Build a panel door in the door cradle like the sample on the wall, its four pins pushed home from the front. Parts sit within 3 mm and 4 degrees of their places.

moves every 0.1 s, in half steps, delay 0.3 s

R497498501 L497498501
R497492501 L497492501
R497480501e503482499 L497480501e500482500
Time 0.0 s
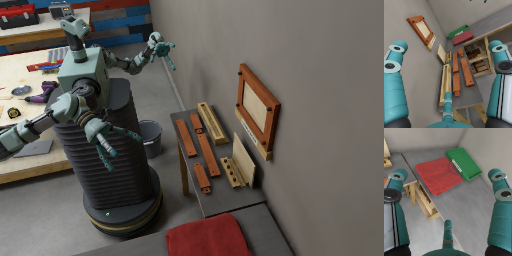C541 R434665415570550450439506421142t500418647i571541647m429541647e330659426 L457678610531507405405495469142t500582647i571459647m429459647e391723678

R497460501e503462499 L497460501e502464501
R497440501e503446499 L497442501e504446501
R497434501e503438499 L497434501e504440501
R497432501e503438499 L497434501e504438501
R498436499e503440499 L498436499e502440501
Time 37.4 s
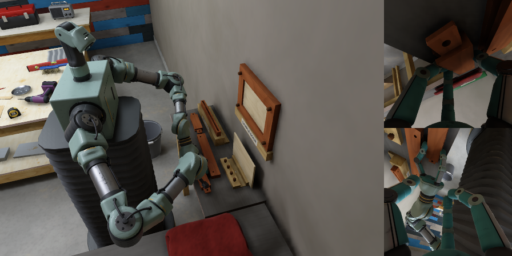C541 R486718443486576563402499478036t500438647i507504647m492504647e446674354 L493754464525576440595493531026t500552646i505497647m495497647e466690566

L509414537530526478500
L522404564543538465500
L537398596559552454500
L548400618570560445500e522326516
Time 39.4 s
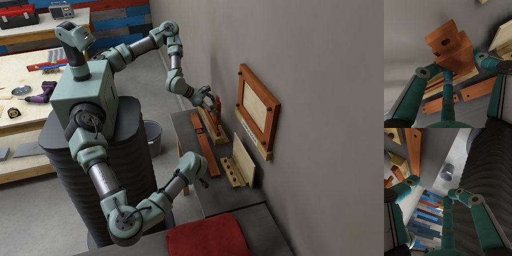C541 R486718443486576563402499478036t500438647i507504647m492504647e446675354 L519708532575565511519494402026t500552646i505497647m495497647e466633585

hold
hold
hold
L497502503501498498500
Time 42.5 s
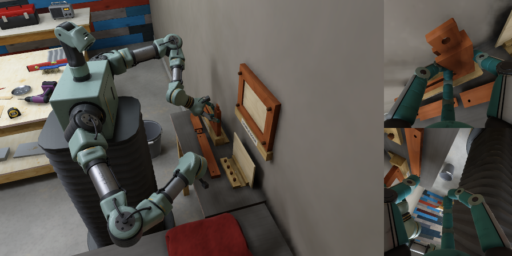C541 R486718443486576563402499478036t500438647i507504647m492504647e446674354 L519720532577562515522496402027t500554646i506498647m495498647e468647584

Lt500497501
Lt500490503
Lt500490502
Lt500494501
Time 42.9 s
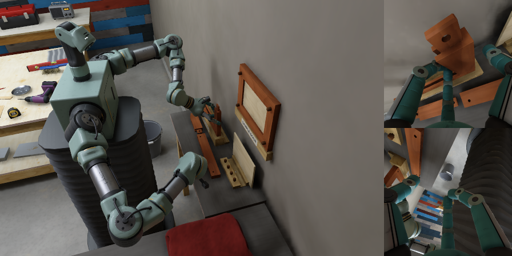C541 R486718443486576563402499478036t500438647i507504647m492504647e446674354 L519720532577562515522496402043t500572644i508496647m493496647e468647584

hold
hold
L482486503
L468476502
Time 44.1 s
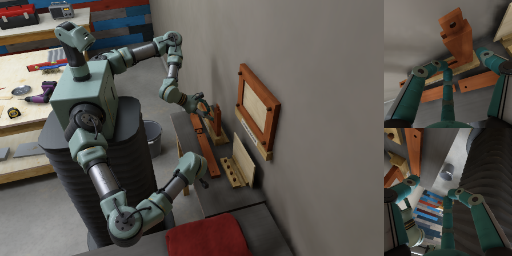C541 R486718443486576563402499478036t500438647i507504647m492504647e446674354 L508715533571567522535494407037t500562646i508496647m493496647e470642581

L412584554485394535500
L417590562492384533500
L437588572500380521500
L462580580508382509500
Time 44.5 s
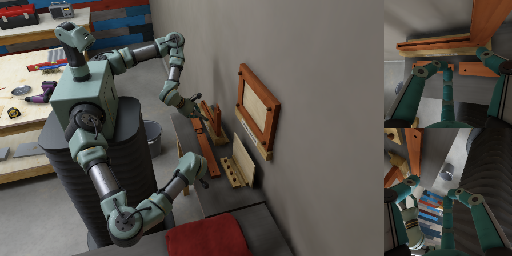C541 R486718443486576563402499478036t500438647i507504647m492504647e446674354 L495725539544580541573494432037t500562646i508496647m493496647e473642575

Re503504503 L492572577515396492500e506556487
L512566569518414483500e502568492
L516560547516440484500e500570494
L512552529510464488500
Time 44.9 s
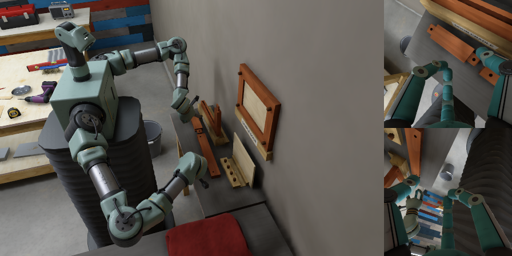C541 R486718443486576563402499478036t500438647i507504647m492504647e446674354 L486740552503580560600500495037t500562646i508496647m493496647e474648571

L505536512
L501522504
L499508502501498498500
hold
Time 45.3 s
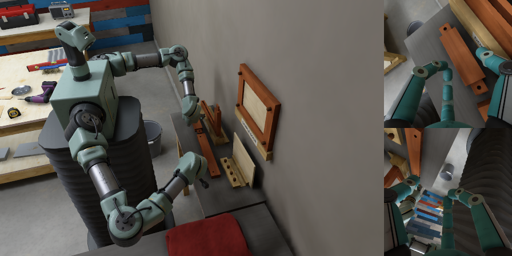C541 R486718443486576563402499478036t500438647i507504647m492504647e446674354 L488747557494577564599494516037t500562646i508496647m493496647e474657571

hold
hold
L497502501
L497506501
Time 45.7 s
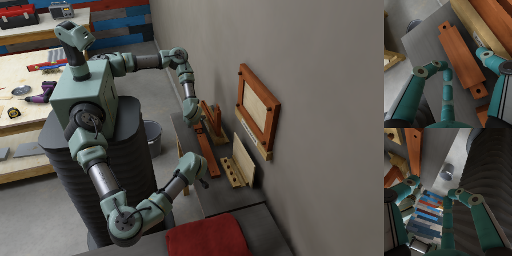C541 R486718443486576563402499478036t500438647i507504647m492504647e446674354 L488749557494576564598494517037t500562646i508496647m493496647e474658570

L497514501
L497520501500502500500
L497528501
L499530502e496538499
L497524501e492542506
L497518501e491538508
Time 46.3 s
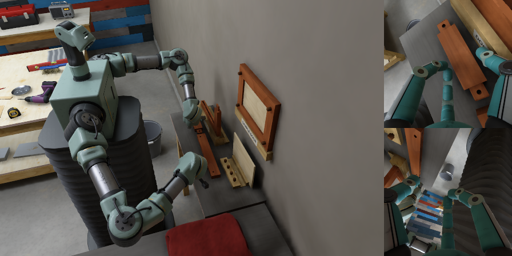C541 R486718443486576563402499478036t500438647i507504647m492504647e446674354 L488751557494576564598494516037t500562646i508496647m493496647e474661570

hold
hold
hold
Lm500501499
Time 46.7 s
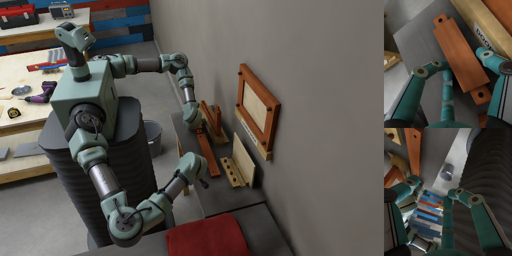C541 R486718443486576563402499478036t500438647i507504647m492504647e446675354 L488755557494576564599494516037t500562646i508496647m493496647e473666571

hold
Lm500501500
Lt500491500i496502499m503502500
L499498502t500490500m504502500
hold
L501498503t500494500i492504496m507503496
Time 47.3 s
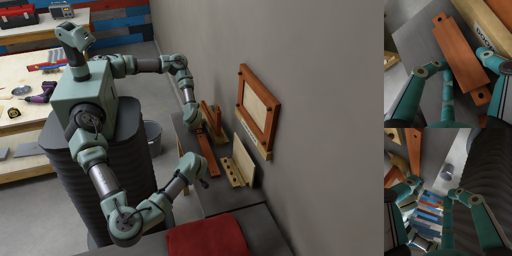C541 R486718443486576563402499478036t500438647i507504647m492504647e446675354 L488755557495576564599494516036t500562646i508496647m493496646e473666571

L501498503t500484499i481510487m517510487
L501498503t500474496i472516476m527515477
L501498503t500472495i470516473m528516475
Lt500471495i469517474m529517475
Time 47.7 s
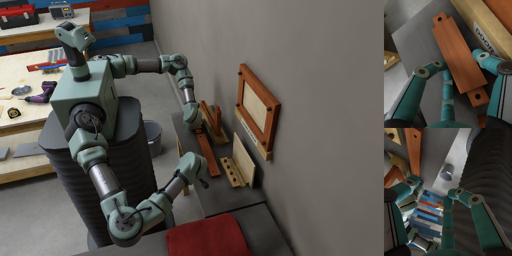C541 R486718443486576563402499478036t500438647i507504647m492504647e446675354 L489755557494576564599494516029t500554647i507497647m495497647e473666571

L499494502
L499476502
L499458502501498498500
L499444502499494491500i470518473
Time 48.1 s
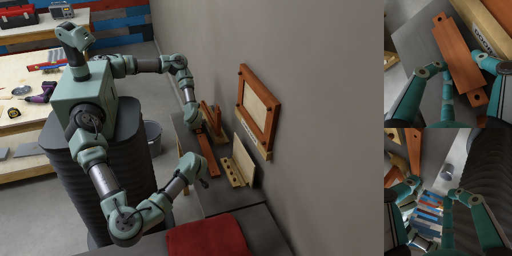C541 R486718443486576563402499478036t500438647i507504647m492504647e446675354 L489755557494576564599494516026t500552646i506497647m496497646e473666571

L497440503493488481500
L494432505486478466500
L494422511478468449500
L498404520469454433500
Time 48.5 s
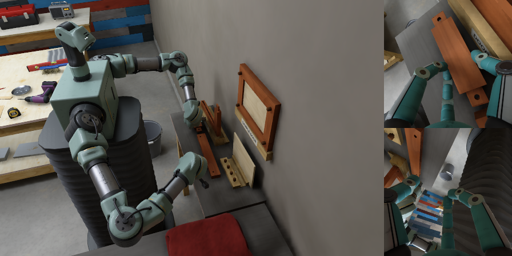C541 R486718443486576563402499478036t500438647i507504647m492504647e446675354 L489750557495577564598492517026t500552646i505497647m495497646e473660573

L504390533460444422500
L518380548451436415500e403434641
L534380559446432412500e385452644
L548386572442428410500
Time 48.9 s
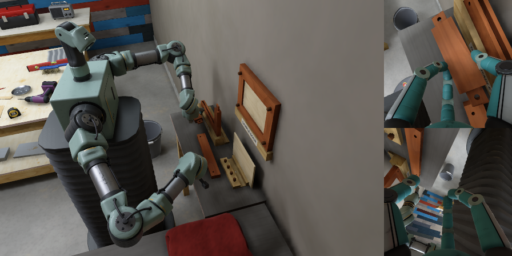C541 R486718443486576563402499478036t500438647i507504647m492504647e446675354 L490736559509585553585465541026t500552646i505497647m495497646e468648585

L559394580442424412500
L560402582442424412500
L552410580443426415500
L538426565446432420500
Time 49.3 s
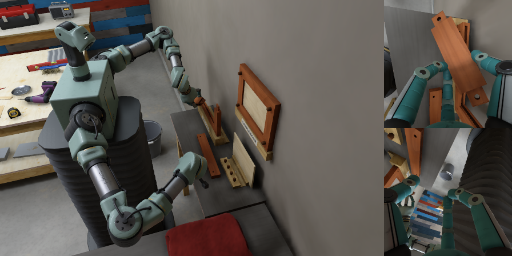C541 R486717443486576563402499478036t500438647i507504647m492504647e446674354 L497718568535587535541452578026t500552646i505497647m495497646e449641607

L522446549450440427500
L509472530457452438500
L501494517464464449500m529517474
L498514508475476465500
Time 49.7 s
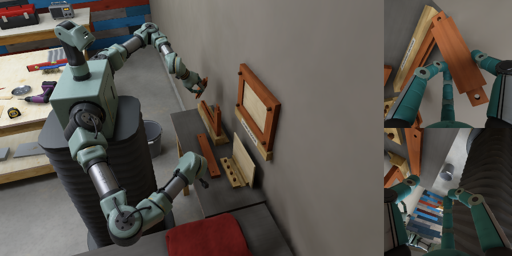C541 R486718443486576563402499478036t500438647i507504647m492504647e446674354 L505707578556577529494469595026t500552646i505497647m496497646e432645619

L497528503486488479500
L497526501493494489500
L497518501
L498508499
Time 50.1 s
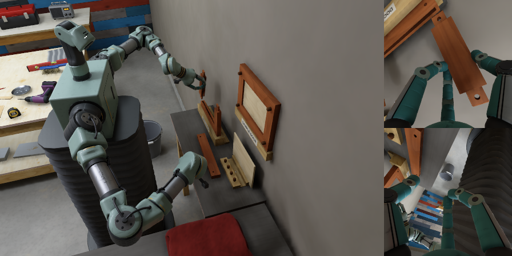C541 R486718443486576563402499478036t500438647i507504647m492504647e446674354 L506707581571565528469493595026t500552646i505497647m496497646e426651621

hold
hold
hold
hold
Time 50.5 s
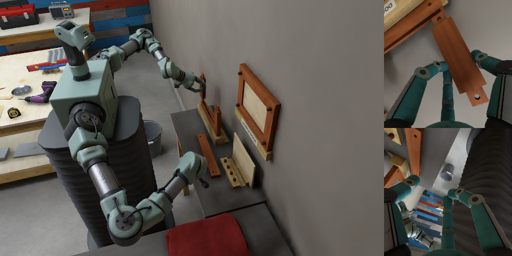C541 R486718443486576563402499478036t500438647i507504647m492504647e446674354 L506709582572564528468495594026t500552646i505497647m496497646e426653621

hold
hold
hold
L499496497
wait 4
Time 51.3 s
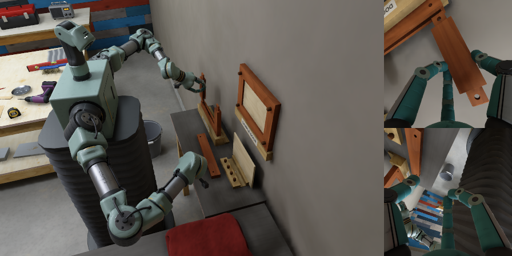C541 R486718443486576563402499478036t500438647i507504647m492504647e446674354 L506710581572564528468494595026t500552646i505497647m496497646e427653621

L496498501501502498500
L496498499499504497500
L496500499497506495500
L498500499495508494500
L498502499496506492500
L498506499
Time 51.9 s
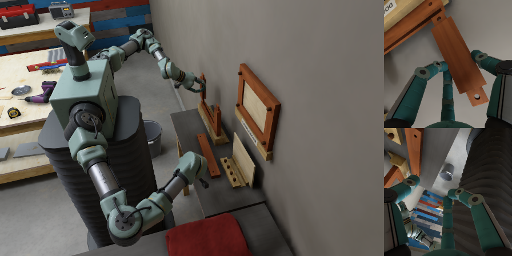C541 R486718443486576563402499478036t500438647i507504647m492504647e446674354 L506710581572564527469495595026t500552646i505497647m496497646e425653622

L497512501499502497500
L498514499
L497514501
L497512503
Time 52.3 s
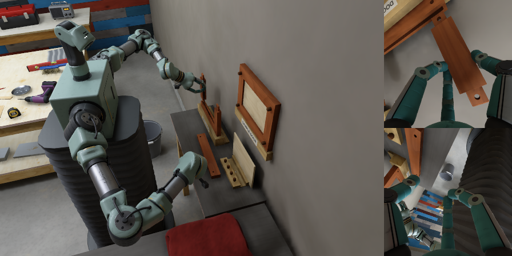C541 R486718443486576563402499478036t500438647i507504647m492504647e446674354 L506711581575562524472498596026t500552646i505497647m496497646e423654622

L496510505
L497510503
L497510501
L498512499
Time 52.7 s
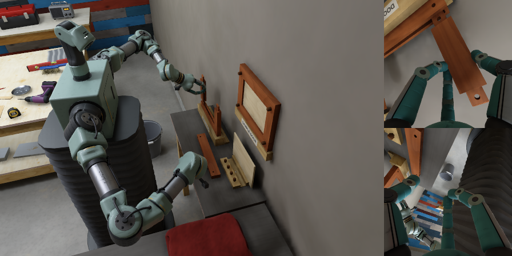C541 R486718443486576563402499478036t500438647i507504647m492504647e446674354 L506713581575562523472498596026t500552646i505497647m496497646e423655622

L498512499
L498512499
L498512499
L496512499
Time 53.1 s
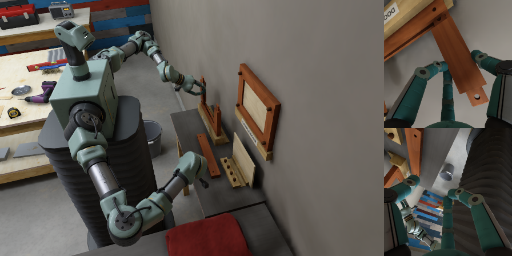C541 R486718443486576563402499478036t500438647i507504647m492504647e446674354 L506715582575562523472498596026t500552646i505497647m496497646e423656622

L496512499
L498512499
L498510499
hold
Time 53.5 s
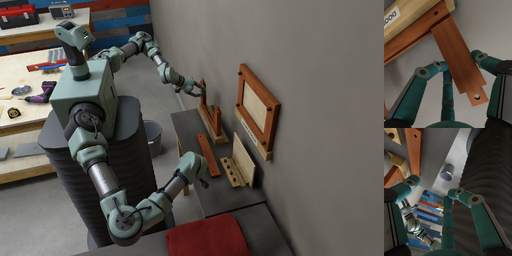C541 R486718443486576563402499478036t500438647i507504647m492504647e446674354 L506718582575562523472498596026t500552646i505497647m496497646e424657622

hold
hold
hold
Lt500514500i502499500m498499500
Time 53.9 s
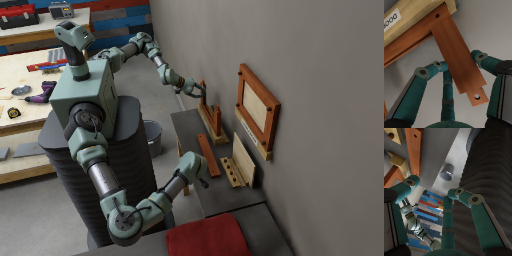C541 R486718443486576563402499478036t500438647i507504647m492504647e446674354 L506719581575561524472498596026t500552646i505497647m495497646e424658622

Lt500518498
Lt500522496
Lt500512498
Lt500497501
Lt500490502
